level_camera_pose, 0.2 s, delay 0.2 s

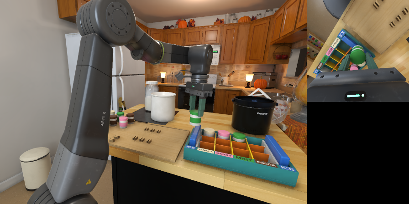R 181 171 594, -1 100 1, -36 -1 93, 46. Base. Camera 337, 0 22 98, 100 -2 0
R545543398499600501464499593046 B500500500

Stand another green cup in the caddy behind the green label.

R569543390500600500464500593043
